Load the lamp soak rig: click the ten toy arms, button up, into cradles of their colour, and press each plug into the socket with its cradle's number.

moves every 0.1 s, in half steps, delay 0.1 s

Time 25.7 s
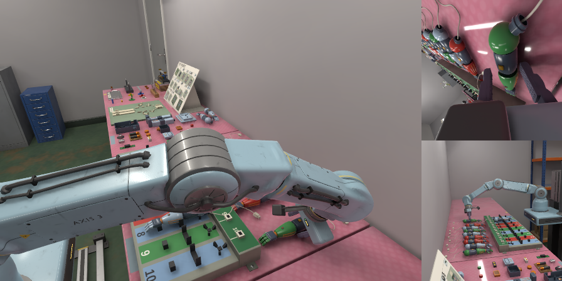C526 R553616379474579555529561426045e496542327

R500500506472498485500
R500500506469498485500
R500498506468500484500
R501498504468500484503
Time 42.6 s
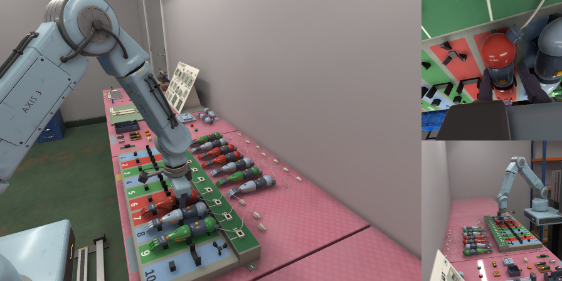C526 R473616400499600498539498408041e445495372

R497480506
R500464503500500500507
R507444504
R520436509
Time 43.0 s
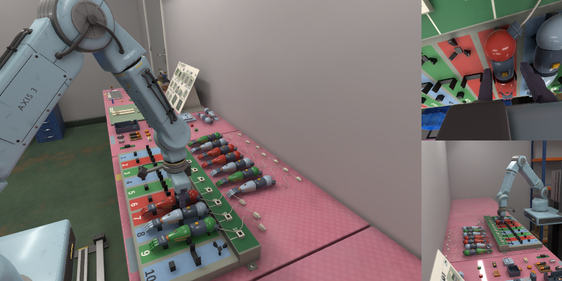C526 R473610401499600498539498408048e441490370

R547454524
R577484537
R591502543
R591502543501500499500
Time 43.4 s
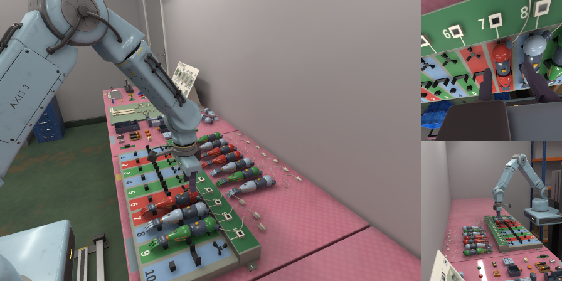C526 R486602407499600498539498408048e446494370

R592502545
R592504545503502500500
R592506545
R591510543501500499500
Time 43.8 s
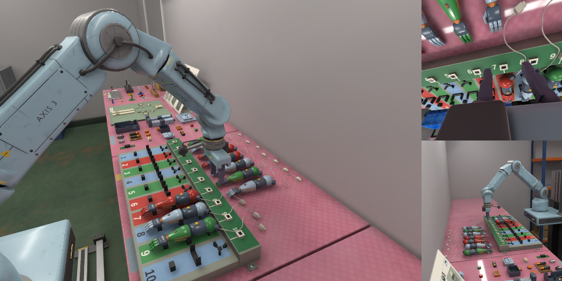C526 R503603415499600499539499408048e455503373

R587518542
R581524539501500499500
R571530534
R560532528
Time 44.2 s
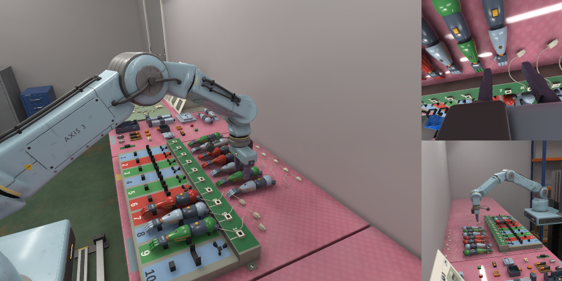C526 R523606424499600499539499408048e465522377

R552532525
R539526518
R527518513501500499500
R513508507
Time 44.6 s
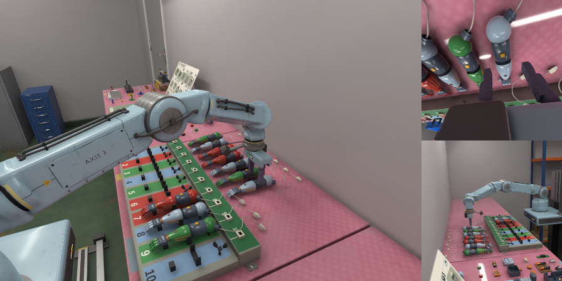C526 R534613429499600499539499408048e472542380

hold
hold
R499510499501500499497
R500524497501500499495
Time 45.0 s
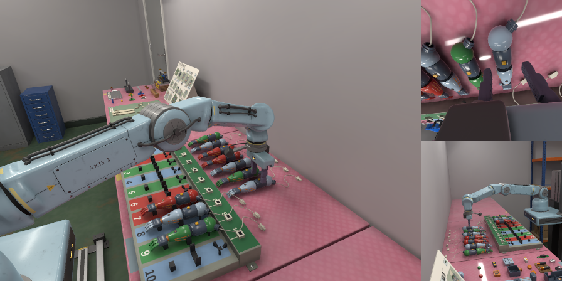C526 R536614430500600500539500408048e473547380

R499534496
R500538494
R502532496
R502522496
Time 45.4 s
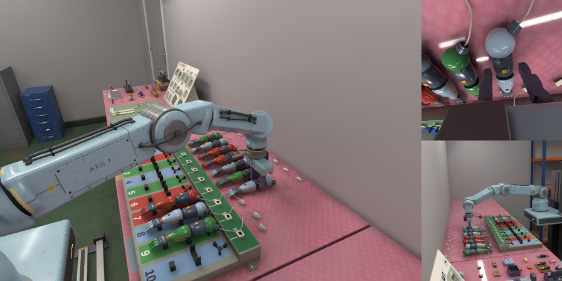C526 R536621429500600500539500408043e473548380

R503512497
hold
hold
R497500500500498500460
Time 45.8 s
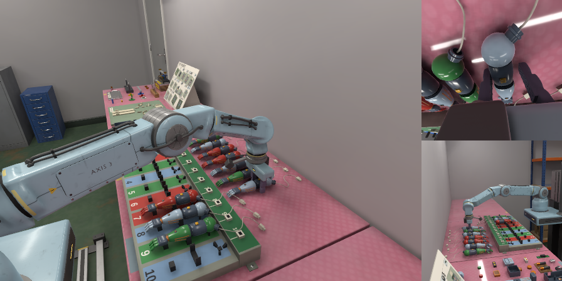C526 R536624428500600500539500408043e474550380

R499500501500498500460
R500500500500500500460
R500500500500500500467
hold
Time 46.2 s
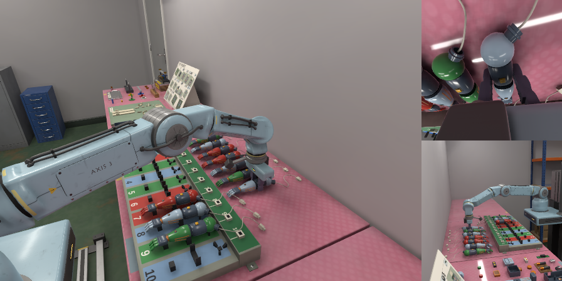C526 R536624428500600500539500408031e474549380

hold
hold
hold
R500482500
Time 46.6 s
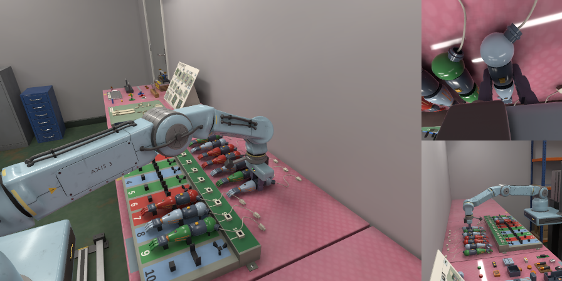C526 R536624428500600500540500408030e474549380

R500460500
R500432497
R504416490
R512428458
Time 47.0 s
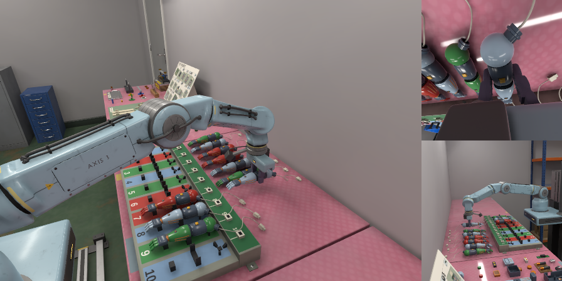C526 R536611427501600500540500408030e473541379

R522458424499500501500
R526482406
R528494402499500501500
R528498396497500503500
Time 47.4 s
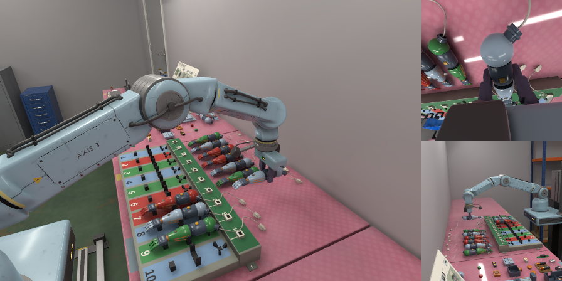C526 R540605411500600500540500408030e474529371

R527500397
R520498401
R508498398499502501500
R477502409
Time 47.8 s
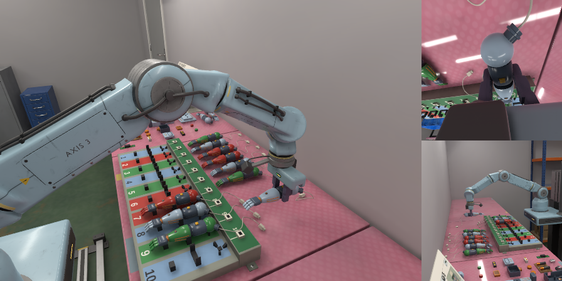C526 R545605386498600499539499408030e478518356

R444504421
R420504439
R408506450
R402506455
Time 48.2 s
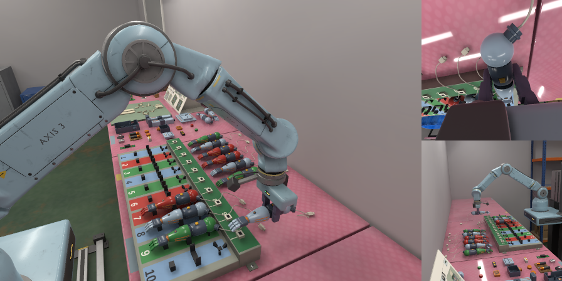C526 R529606372499600499539499408030e471503349

R404504457
R405506458
R406506457
R409506457
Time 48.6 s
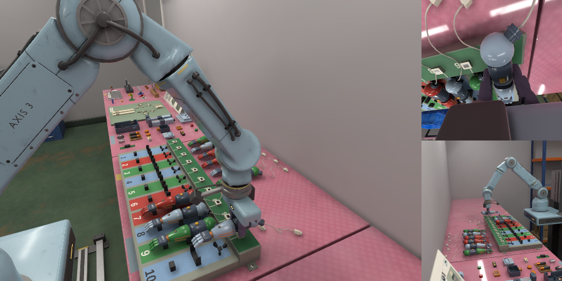C526 R507607363499600499539499408030e462491345

R416506461
R434504471
R458502482
R480502491
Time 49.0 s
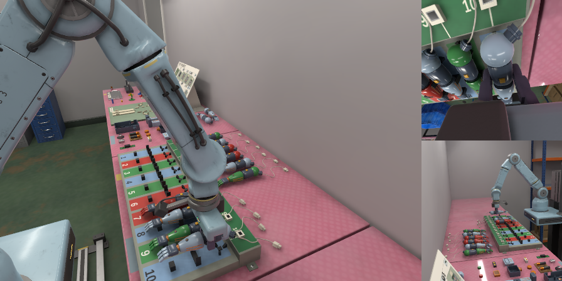C526 R494608357498600499539499408030e457486343

hold
hold
hold
hold
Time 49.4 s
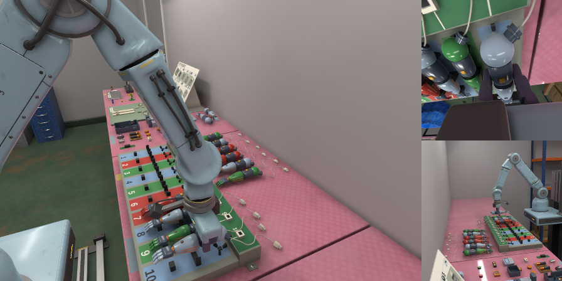C526 R492608356498600498539499408030e456485343

hold
hold
hold
hold
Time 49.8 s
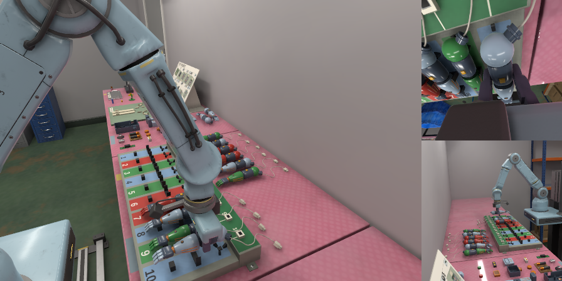C526 R492608356498600498539499408030e456486343

R500514500
R500528500
R500536500
R500534500
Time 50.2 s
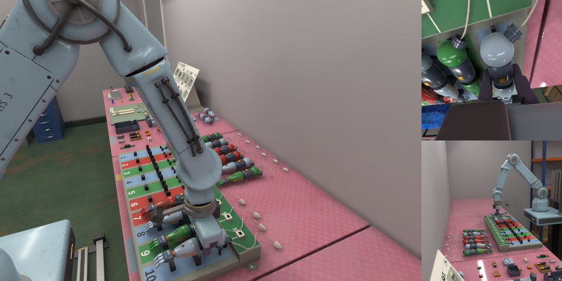C526 R492612356498600498539499408030e458487344

R500530500
R500524500
hold
hold
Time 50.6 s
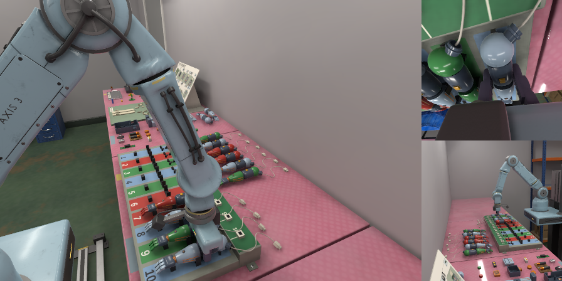C526 R492616356499600498539499408030e461491345

R500508500
R500498500500500500500
R500496500
hold
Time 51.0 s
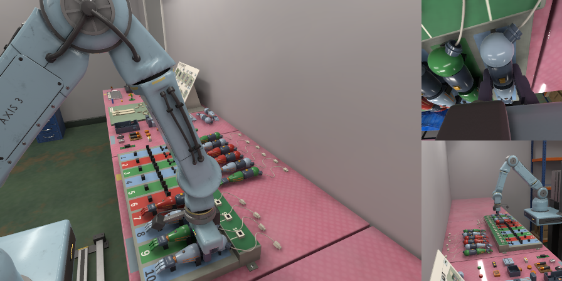C526 R492616356499600498539499408030e461490345

hold
R500498500
R500500500499500499510
R500502500
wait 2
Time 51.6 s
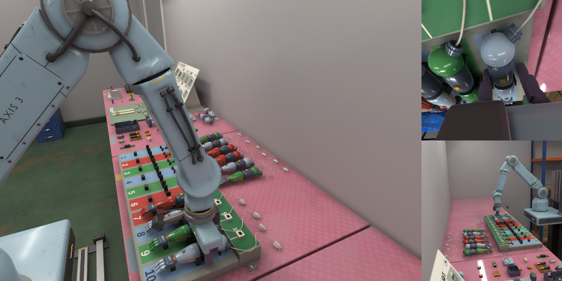C526 R492616356500600498539498408041e461490346

hold
hold
R498498504
R497494506
R497484506500500500503
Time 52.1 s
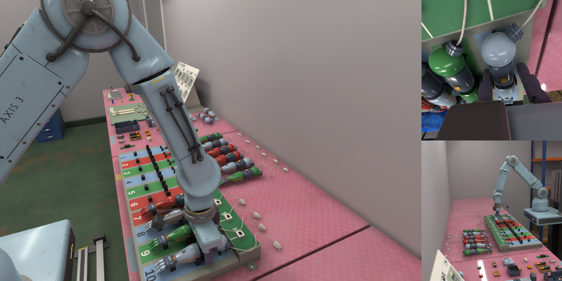C526 R492616357500600498539498408041e460490346

R500472503500498500506
R501454501
R500446500
R499454499
